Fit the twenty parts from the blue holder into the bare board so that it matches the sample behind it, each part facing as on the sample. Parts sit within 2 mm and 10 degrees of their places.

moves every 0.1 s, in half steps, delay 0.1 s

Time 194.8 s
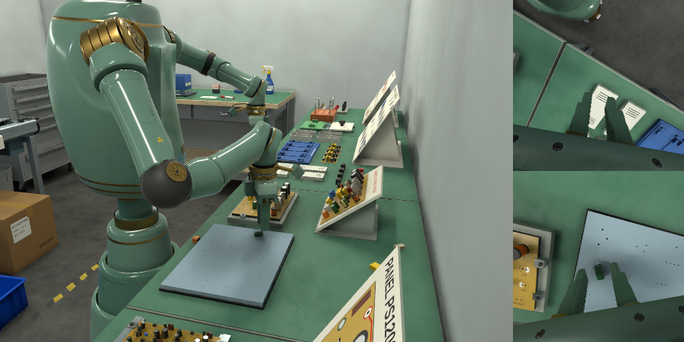C519 R501621482500600500516500401031e454571425 L496607604499600499499501600020e451535657

R500504500
hold
hold
hold
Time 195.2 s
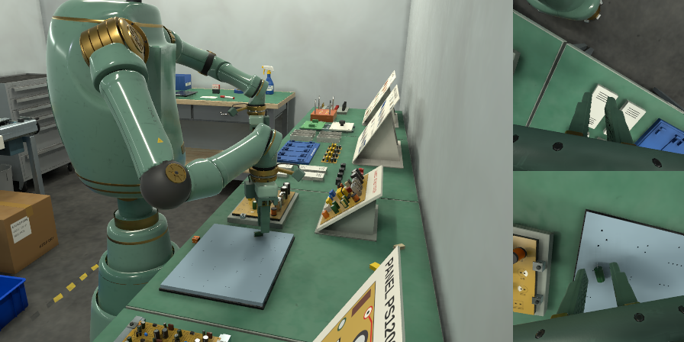C519 R501621482500600500516500401031e454571426 L496607604499600499499501600020e451535657

R498500500
R498504500
R498506500
R498508500
R498510500
R500510500
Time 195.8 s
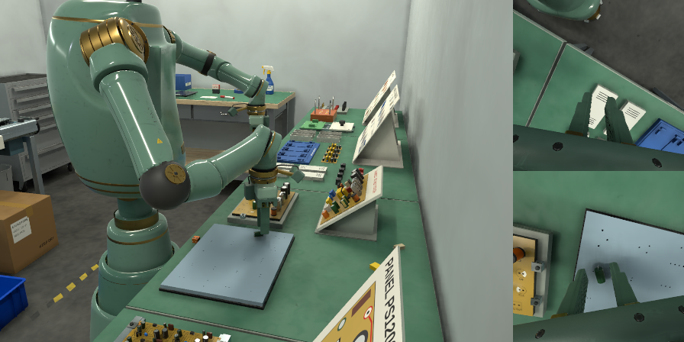C519 R500623482500600500517500401031e453572426 L496607604499600499499501600020e451535657

R500508500
R500508500
R500508500
R500508500
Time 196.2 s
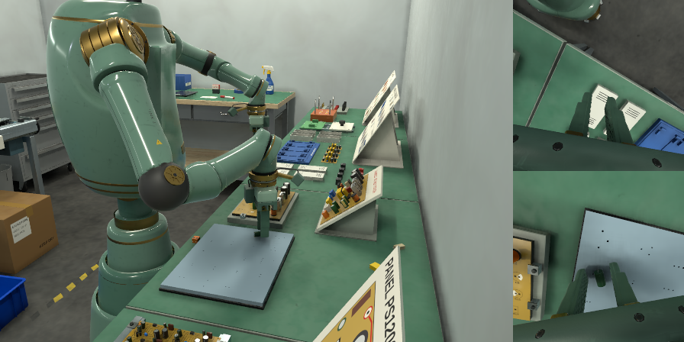C519 R501625482500600500517500401031e453572426 L496607604499600499499501600020e451535657

R498506500
hold
R500500500
hold
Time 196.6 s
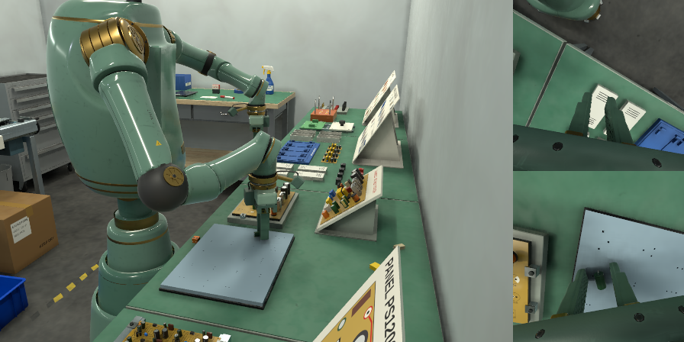C519 R501626482500600500517500401031e453572427 L496607604499600499499501600020e451535657

R500500500500500500477
hold
hold
hold
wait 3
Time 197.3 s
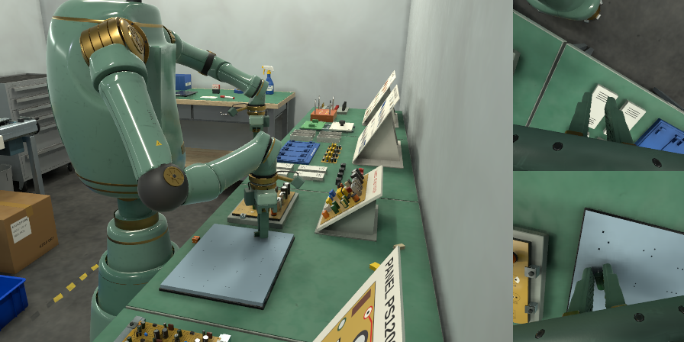C519 R500626482500600500517500401012e453573427 L496607604499600499499501600020e451535657

hold
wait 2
R500490500 L500498492498500500505
R500480502502504500500 L499498478494500499500
R499470506508516500500 L500498445487502499500
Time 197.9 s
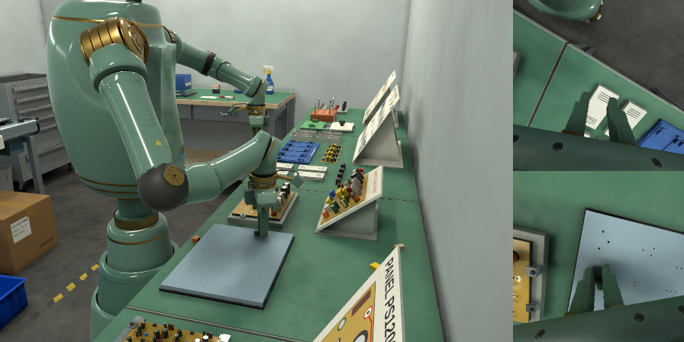C519 R501624483501600501515501401012e453572426 L496607602499600498499502600025e451535657

R499466515515532503500 L501498410479502498500
R497472523524554507500 L501496381473502500500
R498478529533572511500e476506493 L502494365469502498500
R497482533539582518500e466510495 L502494358467504497500
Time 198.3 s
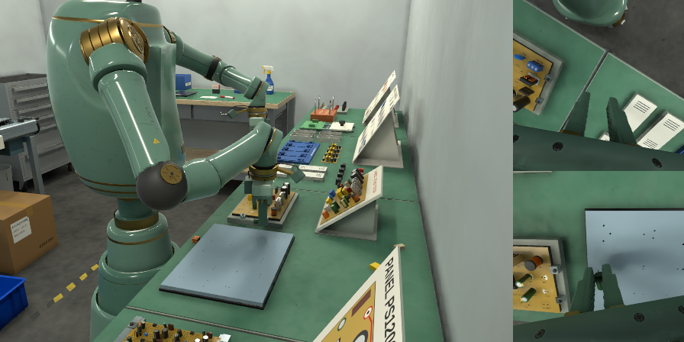C519 R500619487499599517479517404012e451571424 L497606580500598480500520598025e458541651

R496482538540584524500e466512495 L502492354467504497500
R498482537539584530500e469510497 L502492356467502497500
R497480535539582537500e469512498 L502492356465502497500
R497478535540578543500e469510500 L502492356464502495500
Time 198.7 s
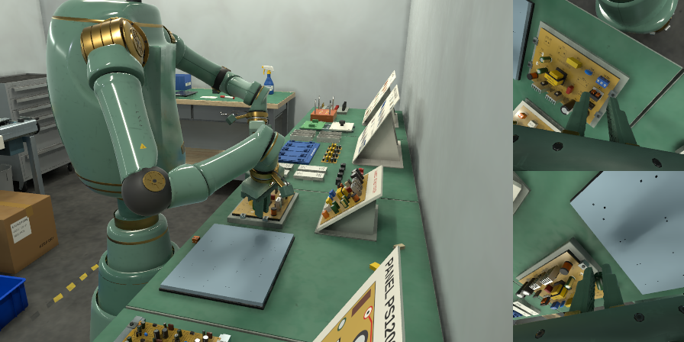C519 R500615494498589546424528441012e445574424 L498605550501591458503542591025e466551638

R497478535538572545500e472512502 L502490358466502495500
R498480531534564546500e477510505 L502490358467502497500
R497484525530552543500e480510504 L502490365467502497500
R497488517520534528500e486506503 L502492385471500496500
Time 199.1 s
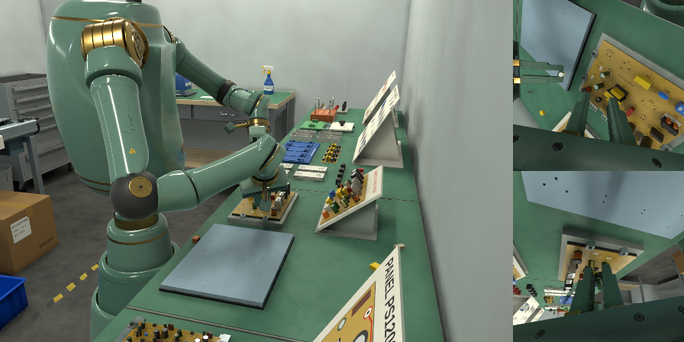C519 R500611501497574567401507488012e440576424 L498603520501578438505562578025e471561622

R498492511509516514500e492504502 L501494410477500497500
R499496504503506505500 L502498442485500497500
L502504471493500497500
L501506487
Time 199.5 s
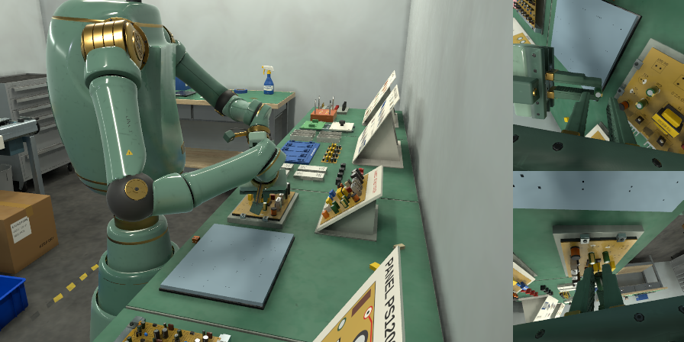C519 R499610502498570571400501496012e439576425 L498603507502571429506570571025e471566613

L499506494
hold
hold
hold
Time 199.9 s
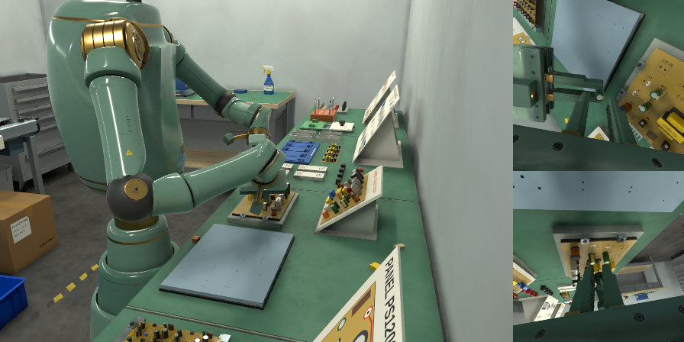C519 R499610502498570571400501496012e439576425 L498604506502571429506570571025e471567612

L500500500498496502500
L500502498500492508500
L499506496499488513500
L499508494499486513500
L499508494500488510500
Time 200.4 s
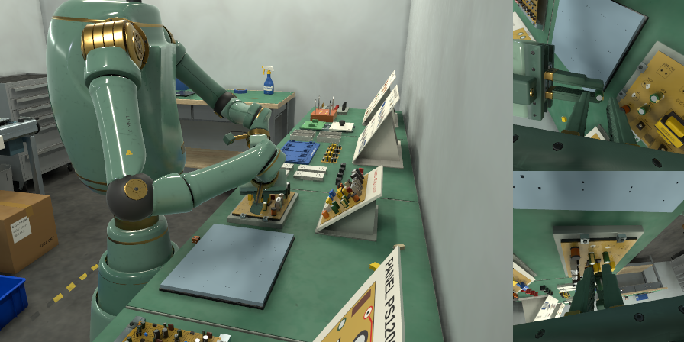C519 R499610502498570571400501496012e439576425 L498605505502570429497571570025e470568611

L500508492
L500508492
L498508492
L499504494
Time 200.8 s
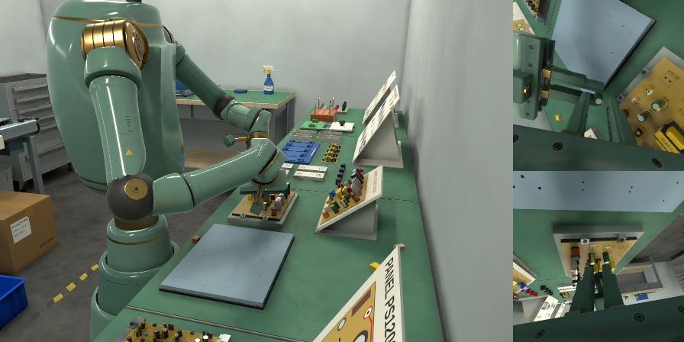C519 R499610502498570571400501496012e439576425 L498607504503571429492571570025e470569609

L499502496
hold
hold
hold
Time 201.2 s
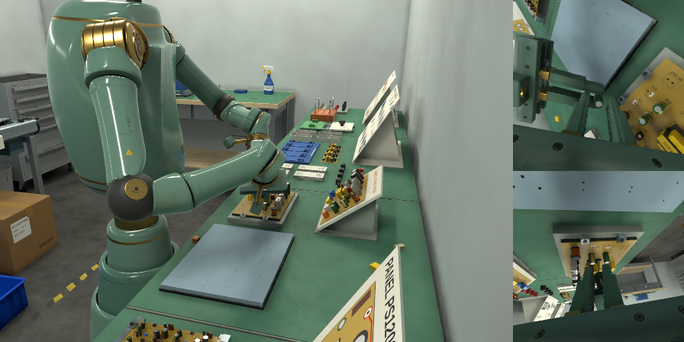C519 R499610502498570571400501496012e439576425 L498607503503571429492571570025e470569609

L500500500498500500483
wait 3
L500498500500500500496
hold
hold
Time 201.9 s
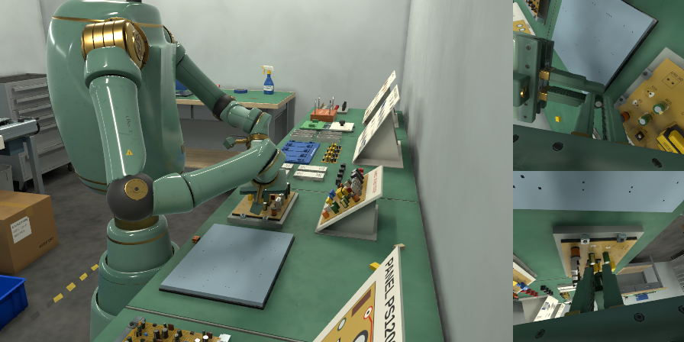C519 R499610502498571571400501496012e439576425 L498607503503570429492571570012e470569609

R500498500500500500514
R500498500500500500510
hold
R498500500
hold
R499496496 L498498502502500500500
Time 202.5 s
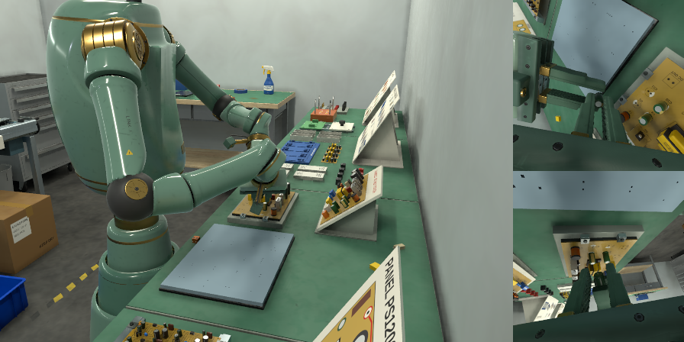C519 R499610502498571571400501496022e439576425 L498607503503570429492571570012e470569609

R500492490500498498500 L497496507
R502490471492490491500 L496498511512504497500
R504490450484480481500 L493504514525510493500
R506492421471464469500 L487512515543518489500
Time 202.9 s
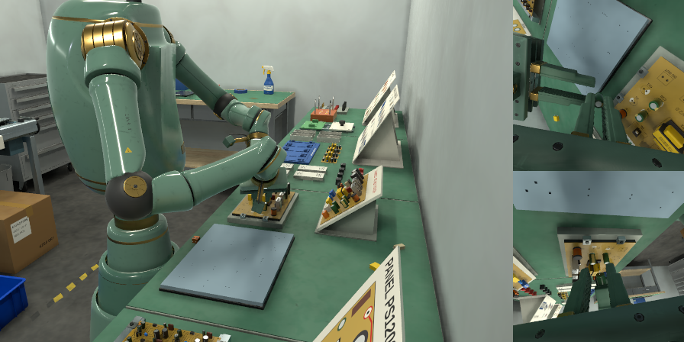C519 R500608496498575567401507489022e440573421 L498607505502576435496565576012e472567609

R507496400461450463500e514458458 L483522518559524487500
R511498387455438463500e516456460 L484526522567530490500
R511500381451432463500e514454460 L485524524570532491500
R511498379451426470500e512452463 L486520521562530495500
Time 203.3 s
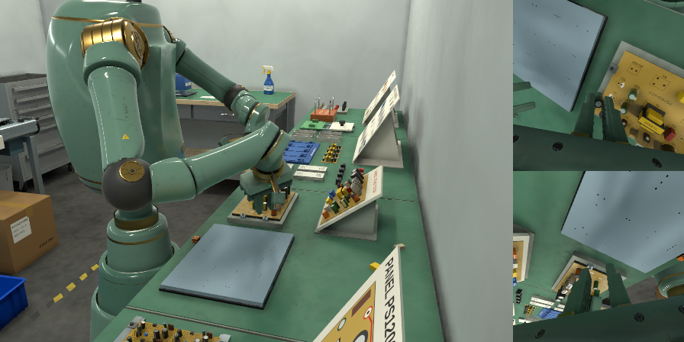C519 R502608474498592540419522446022e442564412 L494612509500596473518526595012e483556595

R509496381450426476500e510456469 L487516517551524497500
R509496390453432483500e507464476 L492518510533514499500
R506496405459440490500e504472481 L495524505515506501500
R507496435471458496500 L497524503504502501500
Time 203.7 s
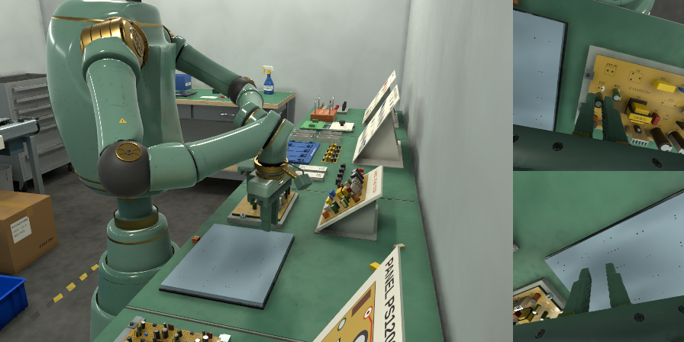C519 R504607451500600508457508410022e443556406 L493616512499600498529502596012e486552584

R503496465483476497500 L498518502
R499500486 L500510500
R499500496498498500500
hold
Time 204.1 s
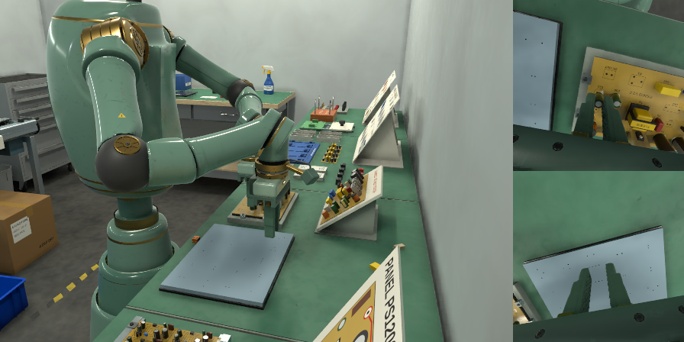C519 R504607446500600501467501405022e443554405 L493619512499600499530502596012e485553584

hold
hold
L498500500
L498502502
L498504502
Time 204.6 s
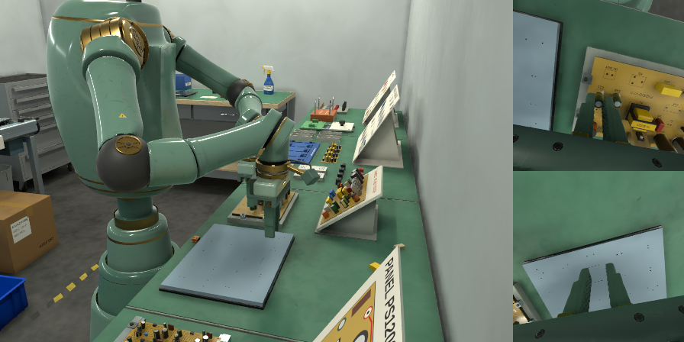C519 R504607446500600501467501406022e444555405 L493619512499600498530502596012e485553584

L500504500
L500504500
L498504500
L498506500
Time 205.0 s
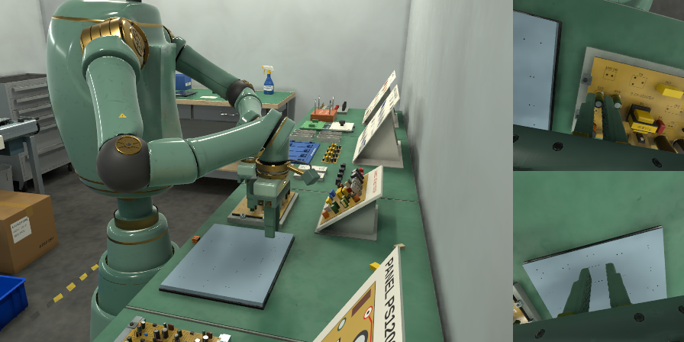C519 R504607446500600501467501406022e444555405 L493620512499600498530502596012e485554584

L498508500
L500500500
hold
hold
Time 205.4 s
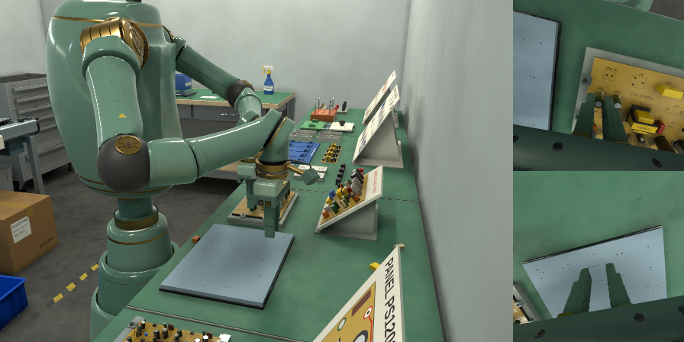C519 R504607446500600501467501406022e444555406 L493620512499600498530502596012e485554584

hold
hold
hold
L498500500
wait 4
L498502502
L498504502
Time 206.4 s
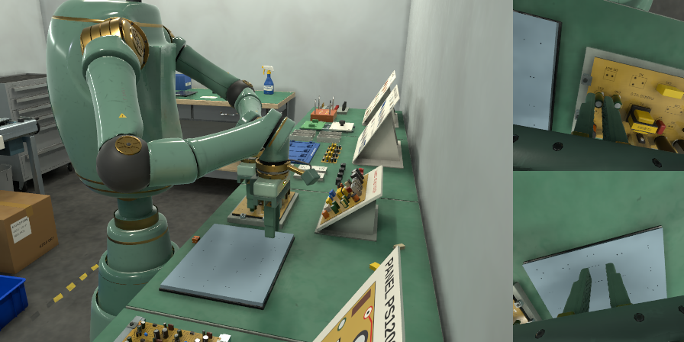C519 R504607446500600501467501406022e444555405 L493620512499600498530502596012e485554584

L498508500
L500506500
L500504500500502498500
hold
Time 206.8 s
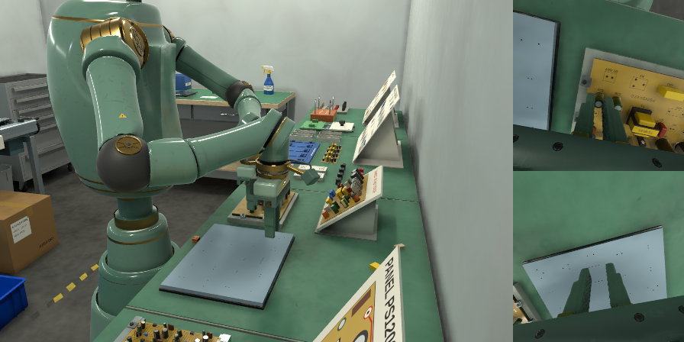C519 R504607446500600501467501406022e444555405 L492621512499600498530502595012e484555584

hold
L500500500500498500515
L500500500500498500504
L500498500500500500500
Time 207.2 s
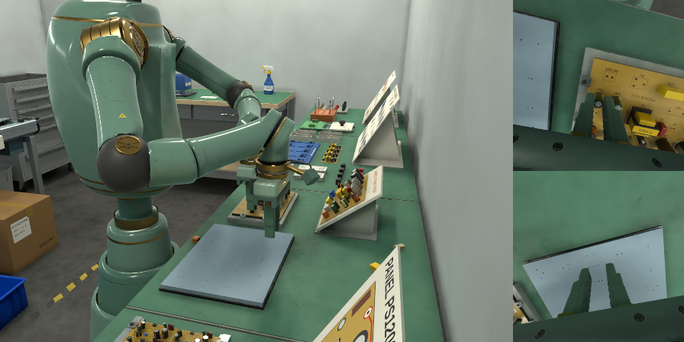C519 R504607446500600501467501406022e444555405 L492621512499600498530502595022e484555584

L500492502
L498482502
L498474500
L500472500
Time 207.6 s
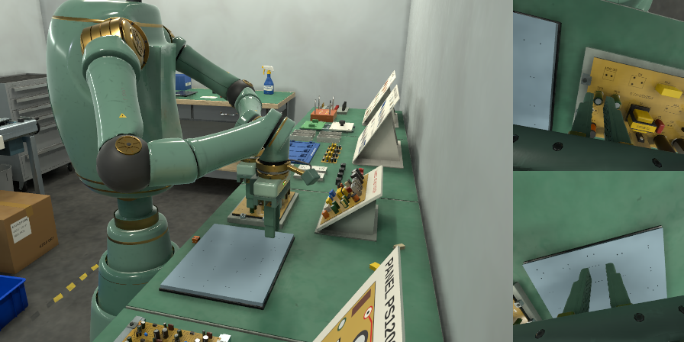C519 R504607446500600501467501406022e444555406 L492618512500600498530502595016e485553584

L500480500
hold
hold
L500498500
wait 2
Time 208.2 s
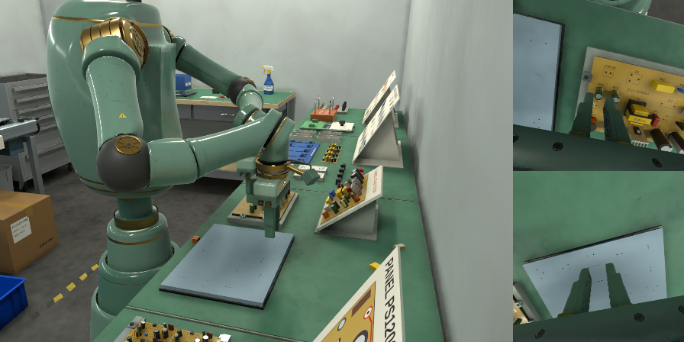C519 R504607446500600501467501406022e444555405 L493616512499600498530502595016e486552584

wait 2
R500498500
Re503504495 Le506506501
Re507506492 L498498500e511510502
R498498500e508508490 L500498502e515512503
R500496500e508508488 L500496500e517510503
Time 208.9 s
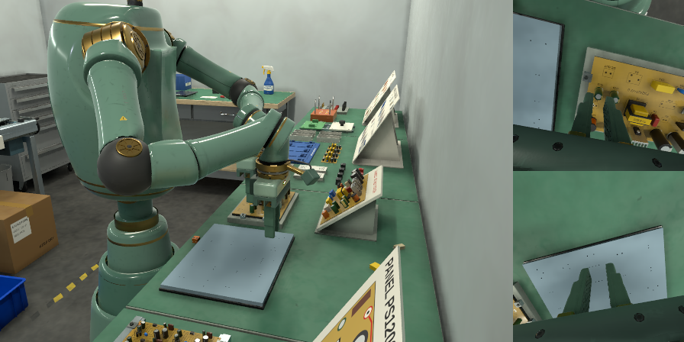C519 R504607446500600501467501406022e445556404 L493616512500600498530502595016e488553585

Re510512490 Le518514500
Re512512487 Le518516500
R498498500e512512487 Le521516502
Re511512485 Le523516501
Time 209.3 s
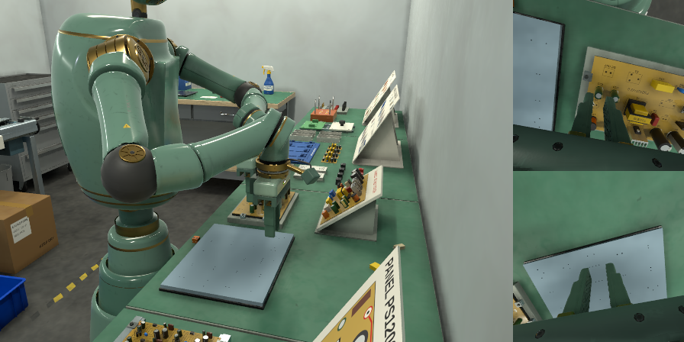C519 R504607446500600501467501406022e447558402 L492616512500600498530502595016e492556585

Re514512487 Le524514499
Re514512487 Le524514499
Re514514489 Le524514497
Re514514489 Le524514497
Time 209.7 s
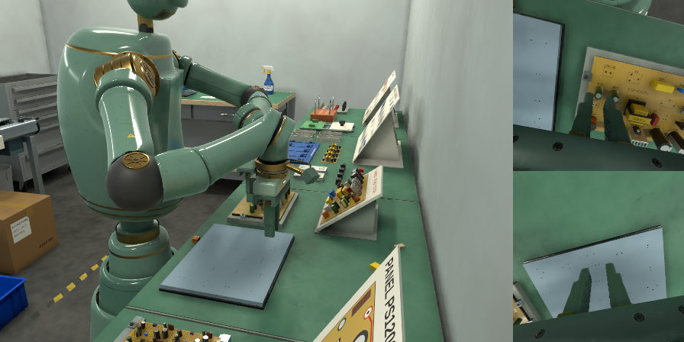C519 R504607446500600501467501406022e449561399 L493616512500600498530502595016e497560585

Re514512489 Le524514497
R500500500e514512489 L498500500e524514497
Re512514491 Le524512497
R498500500e512514491 Le523512495
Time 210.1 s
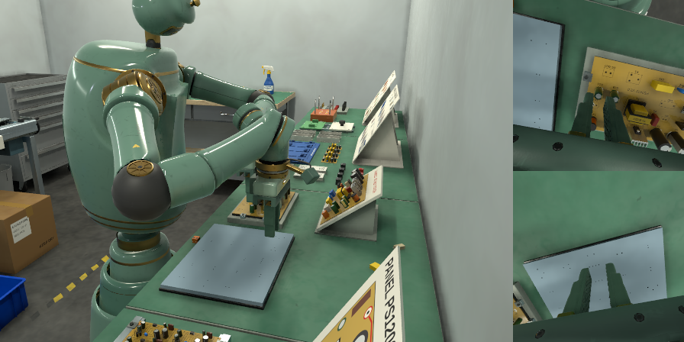C519 R505607446501600501467501406022e452564397 L493616512500600498530502595016e502563585

Re511512494 Le520510496
R498502500e509510494 Le516508497
Re507510496 L498500500e514506497
Le510506498
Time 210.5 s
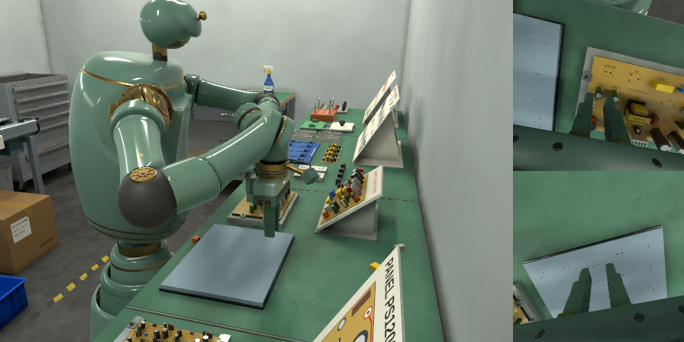C519 R504607446501600501467501405022e454566395 L492616512500600498530502595016e505564584

L500502500
R500500500e504504499 Le504502499
hold
hold
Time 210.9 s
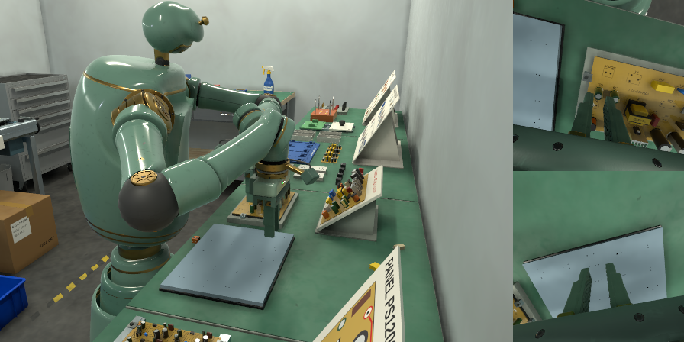C519 R504607446500600501467501406022e454567395 L492616512500600498530502595016e506565584

hold
hold
R506502501500496500520
R518506500500492500500
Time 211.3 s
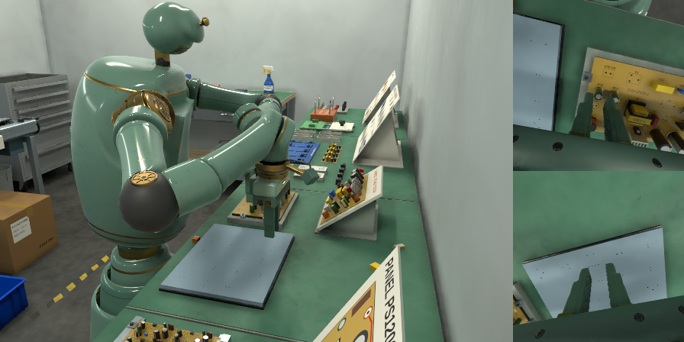C519 R505607446500600501468501405030e455567395 L493616512500600498530502595016e506565584

R545512501500478500500
R572518501500464500500
R597526502500454500500
R611530501500446498500e577550555
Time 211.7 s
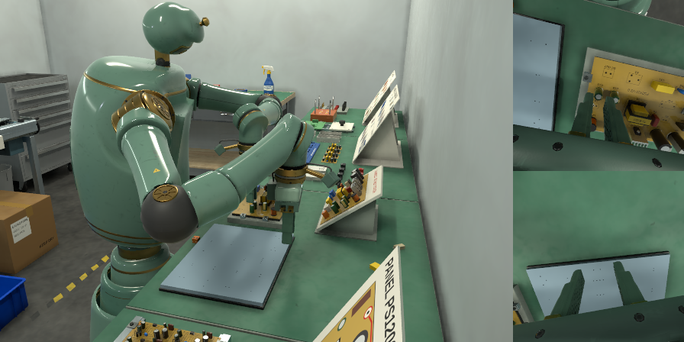C519 R519611446499600501490501400042e465576401 L493616512500600498530502595016e506565584

R617530502500442498500e578536559
R619528501500442498500e577526561
R618528499499444496500e575526572
R615528500499446496500e571522575
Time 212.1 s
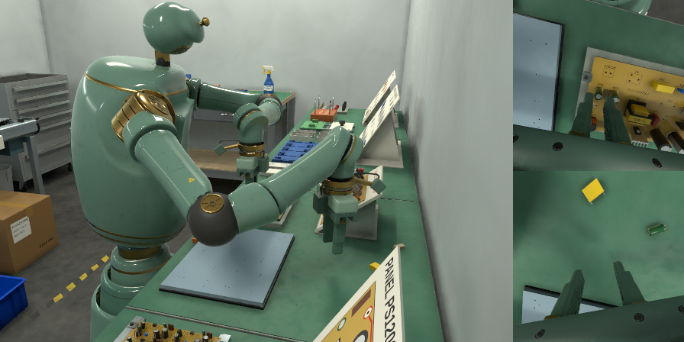C519 R543617447499600501531502405042e481583415 L493616512500600498530502595016e506565584

R598524499497452497500e563516572
R576522500497462497500
R545524501499478496500
R520528500499490496500
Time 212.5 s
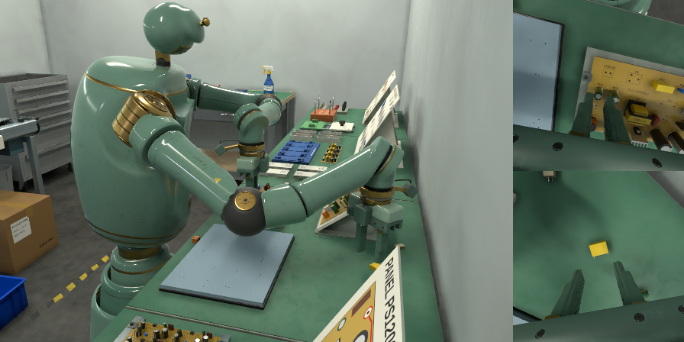C519 R559622447499600501556501417042e491585428 L493616512500600498530502595016e506565584

R506524499
R500518500
R500508500
hold
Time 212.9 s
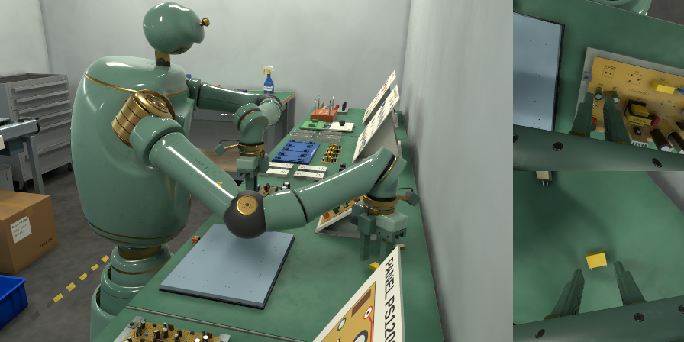C519 R560626447500600500557500418042e491588429 L493616512500600498530502595016e506565584

R498498500500500500500
R498498500
hold
R500500500
R500502500
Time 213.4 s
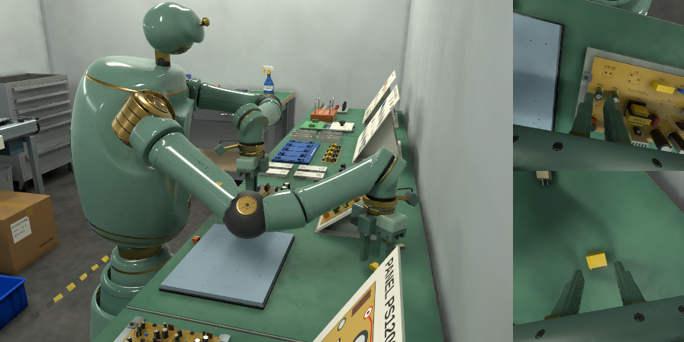C519 R560626447500600500557500418042e491588429 L493616512500600498530502595016e506565584

R500504500
R500504500500502500500
R500506500
R500510500
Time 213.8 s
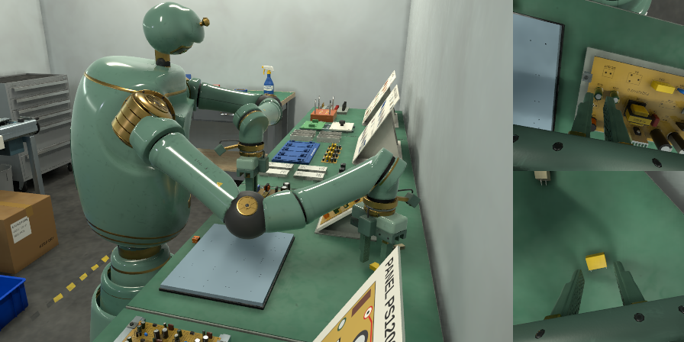C519 R560627447500600500556500417042e491588429 L493616512500600498530502595016e506565584

R498510500
R498510500
R500510498
R500506500
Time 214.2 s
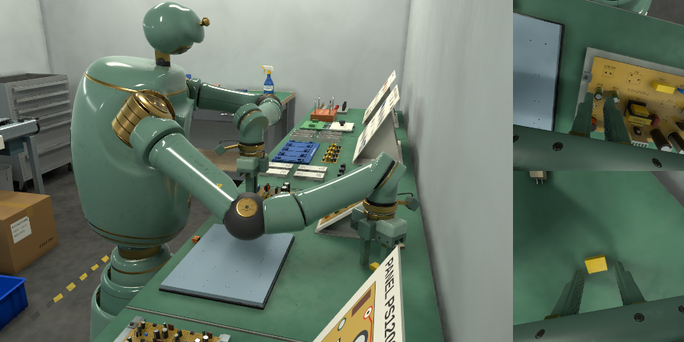C519 R560630447500600500556500417042e491589430 L493616512500600498530502595016e506565584

hold
R498498500500500498500
hold
hold
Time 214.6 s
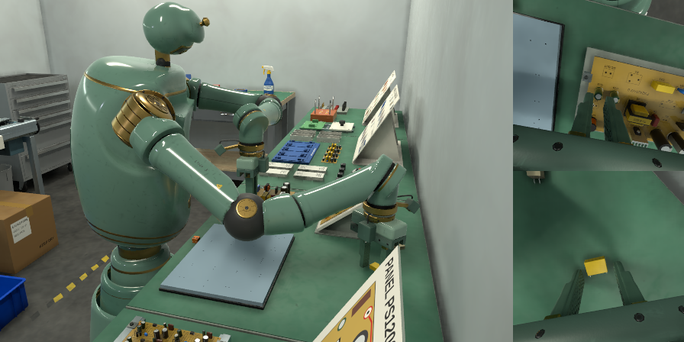C519 R560630447500600500556500417042e490590430 L493616512500600498530502595016e506565584

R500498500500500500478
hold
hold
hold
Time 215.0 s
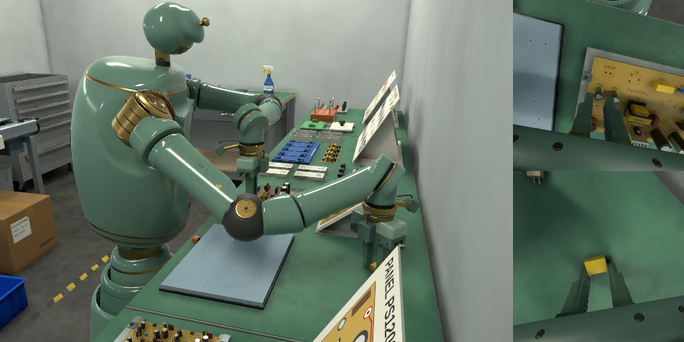C519 R560630447500600500556500417025e490589430 L493616512500600498530502595016e506565584

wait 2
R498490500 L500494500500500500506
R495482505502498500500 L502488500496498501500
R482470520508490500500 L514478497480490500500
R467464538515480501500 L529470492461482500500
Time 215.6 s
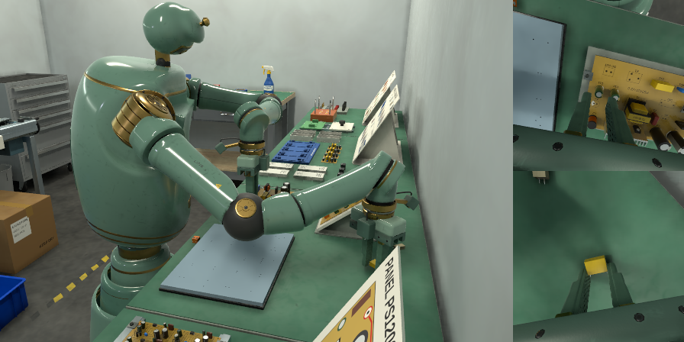C519 R559627448501600502559502419025e490589428 L494614511499600493527507596022e506565587

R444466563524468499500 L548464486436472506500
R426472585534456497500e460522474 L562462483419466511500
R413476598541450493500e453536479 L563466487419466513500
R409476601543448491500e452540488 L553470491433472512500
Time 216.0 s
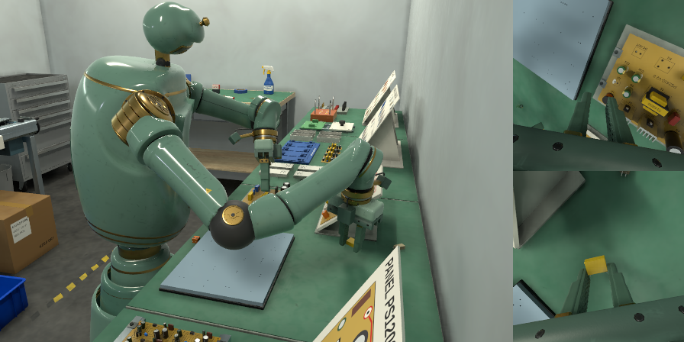C519 R545621464501597524579514440025e482592423 L505606508500584445504555583022e498585606

R409476601542448487500e452546496 L534484489459484507500
R409472601543448483500e453552508 L516498490478492503500
R409472601544450478500e449560521 L504504491
R409472599544454476500e448566534
